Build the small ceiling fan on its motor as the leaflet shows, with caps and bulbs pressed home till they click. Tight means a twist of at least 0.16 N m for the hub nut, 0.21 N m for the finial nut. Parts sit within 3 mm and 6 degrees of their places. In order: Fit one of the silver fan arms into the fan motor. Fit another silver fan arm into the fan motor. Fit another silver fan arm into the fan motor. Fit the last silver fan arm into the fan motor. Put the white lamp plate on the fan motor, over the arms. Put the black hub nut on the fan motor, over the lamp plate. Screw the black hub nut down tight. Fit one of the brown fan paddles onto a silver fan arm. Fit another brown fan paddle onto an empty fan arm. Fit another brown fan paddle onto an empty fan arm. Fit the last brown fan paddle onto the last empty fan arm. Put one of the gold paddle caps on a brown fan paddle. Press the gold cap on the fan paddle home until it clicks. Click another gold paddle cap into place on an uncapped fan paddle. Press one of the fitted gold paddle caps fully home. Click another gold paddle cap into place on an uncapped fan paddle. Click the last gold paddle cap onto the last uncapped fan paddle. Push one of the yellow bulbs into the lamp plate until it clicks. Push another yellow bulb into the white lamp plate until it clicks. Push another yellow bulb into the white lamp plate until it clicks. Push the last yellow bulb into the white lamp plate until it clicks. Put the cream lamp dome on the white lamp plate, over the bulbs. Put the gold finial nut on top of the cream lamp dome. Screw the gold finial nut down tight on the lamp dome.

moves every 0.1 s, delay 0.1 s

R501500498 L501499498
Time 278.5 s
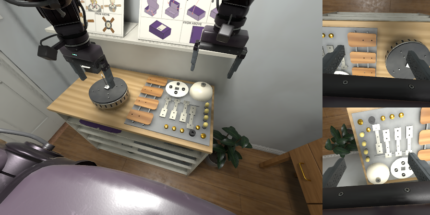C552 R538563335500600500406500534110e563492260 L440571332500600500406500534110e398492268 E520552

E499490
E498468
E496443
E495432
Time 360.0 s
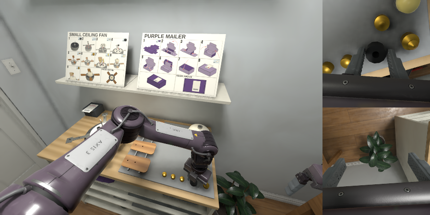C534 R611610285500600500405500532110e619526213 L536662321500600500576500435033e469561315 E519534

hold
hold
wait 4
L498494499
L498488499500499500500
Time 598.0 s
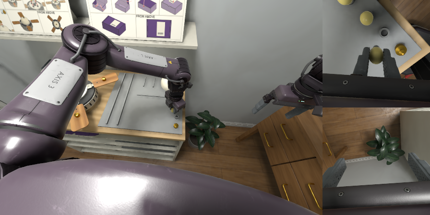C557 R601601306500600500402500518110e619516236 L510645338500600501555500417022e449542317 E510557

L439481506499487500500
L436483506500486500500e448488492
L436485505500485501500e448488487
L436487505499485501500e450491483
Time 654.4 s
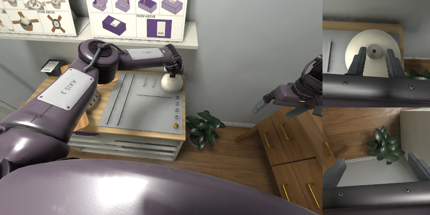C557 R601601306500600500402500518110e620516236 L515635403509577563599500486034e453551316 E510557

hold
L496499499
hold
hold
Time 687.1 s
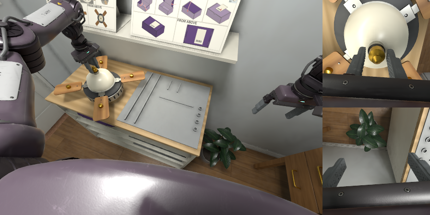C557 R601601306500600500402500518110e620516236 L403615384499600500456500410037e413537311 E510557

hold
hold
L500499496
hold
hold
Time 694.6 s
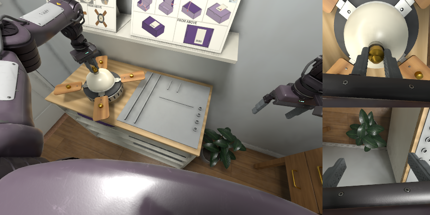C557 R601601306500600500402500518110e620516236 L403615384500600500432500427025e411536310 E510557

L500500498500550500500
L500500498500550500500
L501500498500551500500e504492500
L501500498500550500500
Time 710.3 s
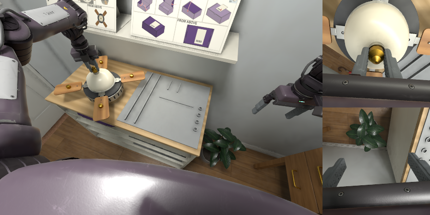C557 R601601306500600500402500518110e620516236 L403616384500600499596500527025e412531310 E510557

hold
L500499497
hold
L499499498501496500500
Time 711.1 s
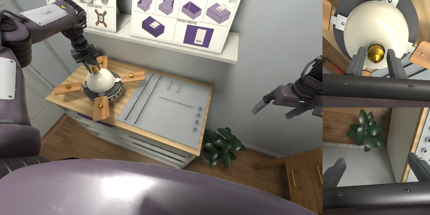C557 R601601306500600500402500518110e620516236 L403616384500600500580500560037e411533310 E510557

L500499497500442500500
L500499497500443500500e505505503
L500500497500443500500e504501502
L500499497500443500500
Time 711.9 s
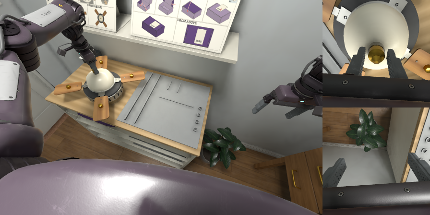C557 R601601306500600500402500518110e620516236 L403615384500600500426500567037e412536311 E510557

L500499497500442500500e504501502
L501500497500443500500
L500499497500443500500e503501502
L500499497501442500500
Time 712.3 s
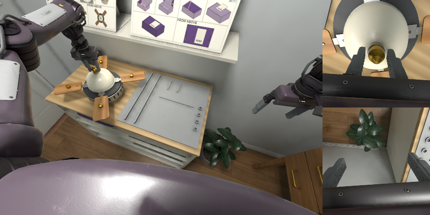C557 R601601306500600500402500518110e620516236 L403615384500600500401500485037e412536311 E510557

L500499497501442500500e504504502
L500500497500447499500
L500500497500467500500
L501500497500489500500
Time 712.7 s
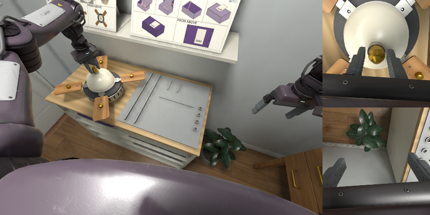C557 R601601306500600500402500518110e620516236 L403615384500600500446500416037e412537311 E510557

hold
hold
L500499497500500500463
L500499497
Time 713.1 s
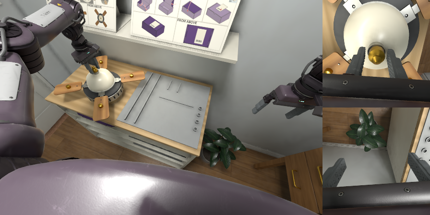C557 R601601306500600500402500518110e620516236 L403615384500600500455500411037e412538311 E510557

hold
hold
hold
hold
L501499497501512500500
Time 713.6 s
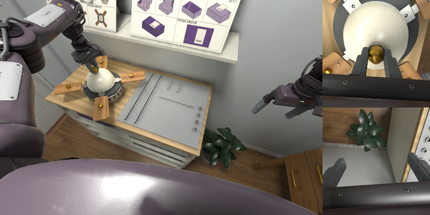C557 R601601306500600500402500518110e620516236 L403616384500600500455499411026e412538311 E510557

L501499497500533500500
L501499497500547500500
L501499498500551500500e502493500
L501499498500551500500
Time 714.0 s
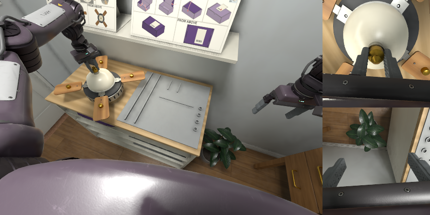C557 R601601306500600500402500518110e620516236 L403616384500600500429500430026e411536310 E510557

L501499498500552500500
L501499498500552500500
L501499498500551500500
L501499497500551500500
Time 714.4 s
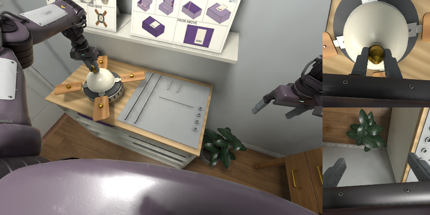C557 R601601306500600500402500518110e620516236 L403616384500600500401500511026e411533310 E510557

L501499497500551500500
L501500497500552500500e505503503
L501500497500552500500
L501500497500551500500e505504503
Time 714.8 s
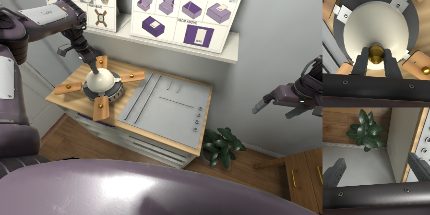C557 R601601306500600500402500518110e620516236 L403616384500600500430500572026e411530309 E510557

L501500497500551500500
L501500497500551500500e506506504
L501500497500551500500
L501500497500551500500e505504503
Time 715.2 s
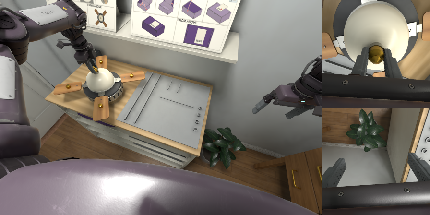C557 R601601306500600500402500518110e620516236 L403616384500600500512500599026e411531309 E510557

L501500497500552500500
L501500497500551500500e505504503
L501500497500551500500e504505503
L501500497500540500500
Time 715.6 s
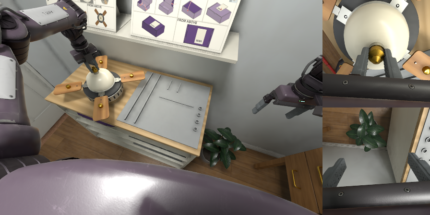C557 R601601306500600500402500518110e620516236 L403615384500600500579500561026e412530309 E510557

L501500497500519500500
hold
hold
L501500497500499500511
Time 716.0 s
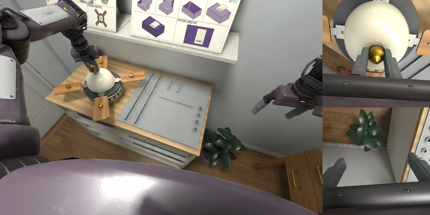C557 R601601306500600500402500518110e620516236 L403616384500600500596500529026e412530309 E510557

hold
hold
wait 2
L500499497
L500499497500496500500
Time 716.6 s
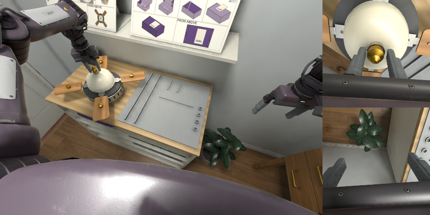C557 R601601306500600500402500518110e620516236 L403616384500600500596500529037e412530309 E510557

L500499498500477500500
L499500498500457500500
L499500498500448500500
L500500498500447500500
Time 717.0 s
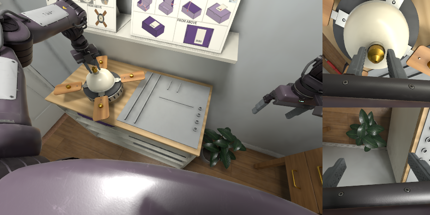C557 R601601306500600500402500518110e620516236 L403616384500600500574500567037e412532310 E510557

L500499497500447500500
L500499497500447500500
L500500497500448500500e505505503
L501500497500447500500
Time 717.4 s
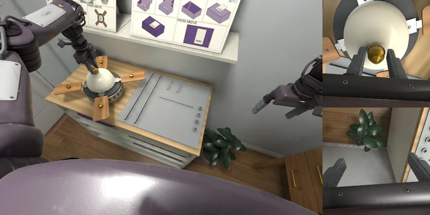C557 R601601306500600500402500518110e620516236 L403616384501600500501500600037e412536311 E510557

L501499497500447500500e502500501
L500499497500447500500
L500498497500447500500e504501502
L500500497500447500500
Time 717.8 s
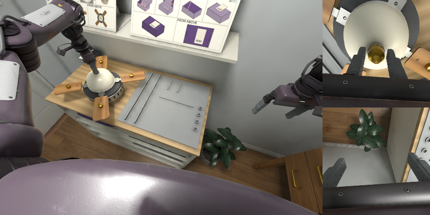C557 R601601306500600500402500518110e620516236 L403616384500600500428500570037e411536310 E510557

L500500497500447500500e504501502
L501500497500451500500
L500499497500469500500
hold
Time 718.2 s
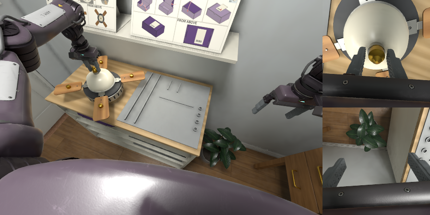C557 R601601306500600500402500518110e620516236 L403616384500600500400500503037e411536310 E510557

L500499497
hold
L501499497500500500463
hold
hold
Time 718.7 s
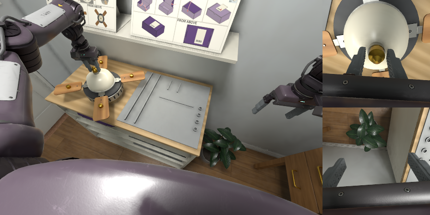C557 R601601306500600500402500518110e620516236 L403616384500600500400500499037e412537311 E510557

hold
hold
hold
L501500497500503500500
L501500497500519500500
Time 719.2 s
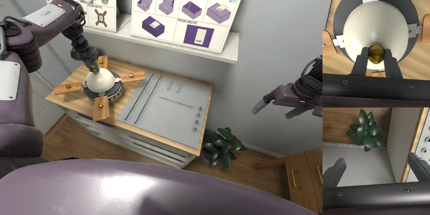C557 R601601306500600500402500518110e620516236 L403616384500600500400500499026e412537311 E510557

L501500497500536500500
L501500497500543500500e502494500
L501500497500544500500
L501500497500544500500
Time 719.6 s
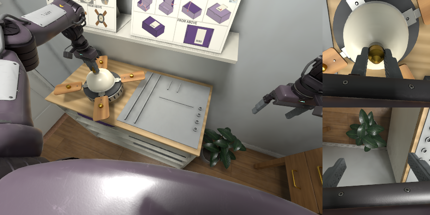C557 R601601306500600500402500518110e620516236 L403616384500600500410500543026e411535310 E510557

L501499497500544500500
L501499497500544500500
L501499497500543500500
L501499497500537500500
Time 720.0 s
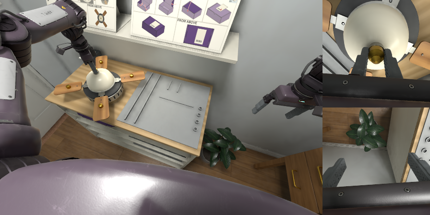C557 R601601306500600500402500518110e620516236 L403616384500600500456500590026e411532309 E510557

L501499497500530500500e505503503
L501499497500526500500
L501499497500526500500e506506504
L501499497500526500500
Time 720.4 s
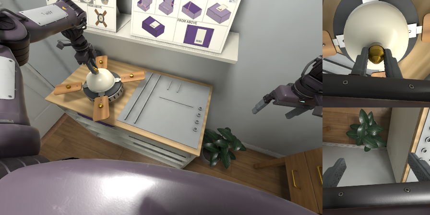C557 R601601306500600500402500518110e620516236 L403616384500600500504500600026e411531309 E510557

L501499497500525500500
L501499497500520500500
L501499497500513500500
L501499497500510500500e506506504
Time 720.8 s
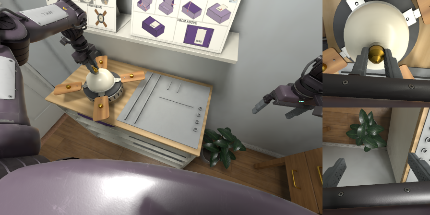C557 R601601306500600500402500518110e620516236 L403616384500600500537500593026e411530309 E510557

L501499497500510500500
L501499497500510500500
L501499498500500500500
hold
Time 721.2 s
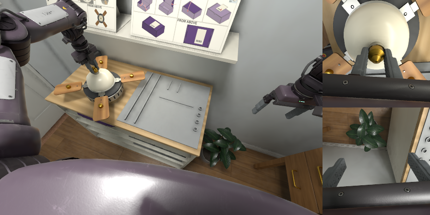C557 R601601306500600500402500518110e620516236 L403616384500600500549500587027e411531309 E510557

L500499498
hold
hold
L500499498500501500500
L500499498500508500500
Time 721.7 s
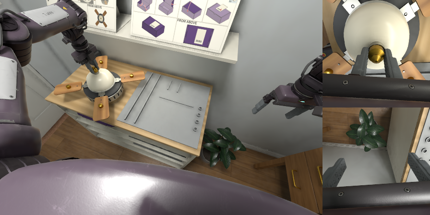C557 R601601306500600500402500518110e620516236 L403616384500600500547500588027e411531310 E510557

L500499498500516500500
L501499498501520500500
L501499498501521500500e503502502
L500499498500521500500
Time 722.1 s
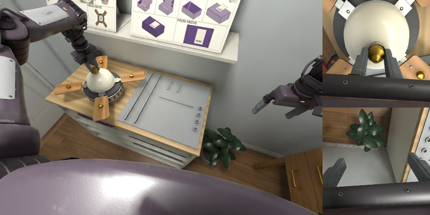C557 R601601306500600500402500518110e620516236 L403616384500600500566500576027e411530309 E510557

L500499498500520500500e505505503
L501499498500520500500
L501499498500518500500
L501499498500512500500
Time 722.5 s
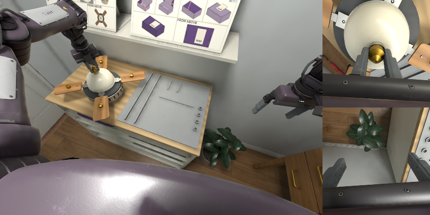C557 R601601306500600500402500518110e620516236 L403616384500600499585500553026e412531310 E510557

hold
hold
L501499498501501500540
L501499498501501500540
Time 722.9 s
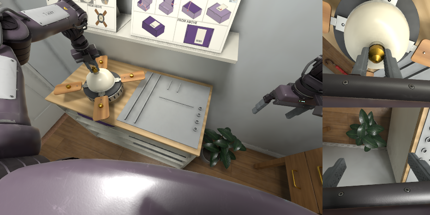C557 R601601306500600500402500518110e620516236 L403616384500600500588500548026e412530310 E510557

L501499498500501500540
L501499498500501500540
L500500498500501500540
L499499498500501500529
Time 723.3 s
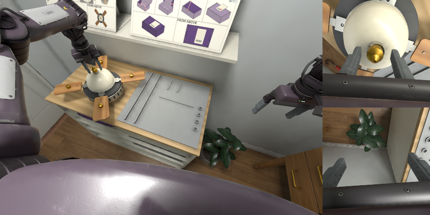C557 R601601306500600500402500518110e620516236 L403616384500600500588500547059e411530309 E510557

L499499497500500500500
hold
hold
hold
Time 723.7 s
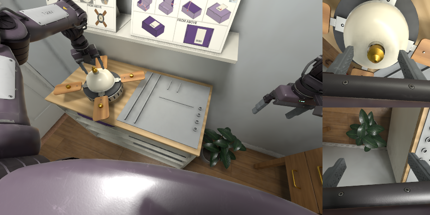C557 R601601306500600500402500518110e620516236 L403615384500600500588500547078e411530309 E510557

L500499498
L500494498
L500489497
L502486496
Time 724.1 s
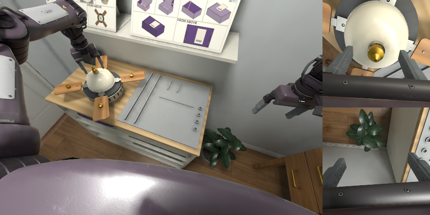C557 R601601306500600500402500518110e620516236 L403614384500600500588500547080e412530309 E510557

L504486494
L507487491500499500500
L510488489500498499500
L514486486499498499500
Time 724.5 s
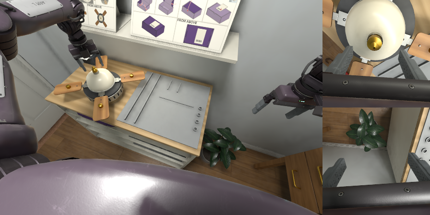C557 R601601306500600500402500518110e620516236 L406608382500600500588500547080e410526307 E510557

L519483483
L529477483500500501500
L540472485501501501500
L545473489501501500500
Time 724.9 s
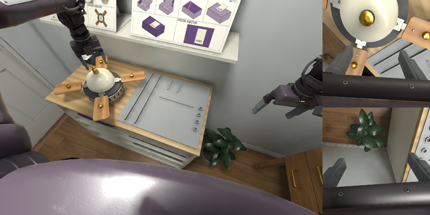C557 R601601306500600500402500518110e620516236 L417600376500600500588500548080e405520303 E510557

L543477494500501500500e518486503
L531484498e521486505
L519491499e516492504
L507496499500501499500
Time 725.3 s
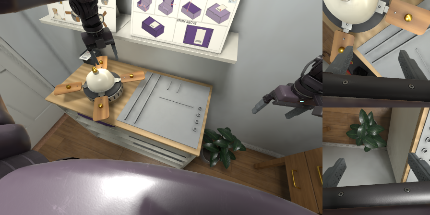C557 R601601306500600500402500518110e620516236 L432591374499600500588500547080e409514303 E510557

L500499498
hold
hold
hold
